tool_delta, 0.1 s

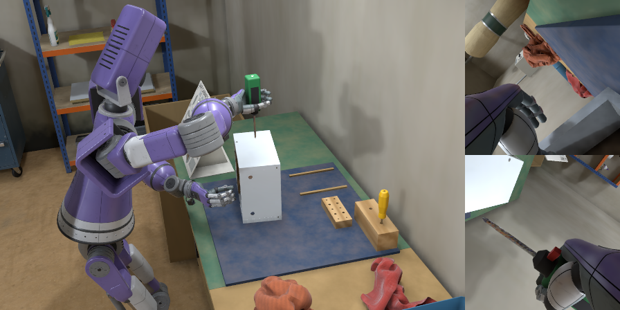R 72 697 1573, 99 5 14, -14 7 99, 0, tips 16 46 119, 21 59 121, 5 48 123, -12 58 121. L -70 1023 1549, 98 -16 9, -9 0 100, 46, tips 15 -16 124, 21 -77 125, 4 -77 125, -12 -78 122. Base. Camera 1999, -3 49 87, 100 6 0

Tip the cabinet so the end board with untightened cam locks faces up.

R503449514505500500500t503535477i500494498m500487494r500499499 L504487504501499501501t500500500i500500500m500501500r500500500 B500500500
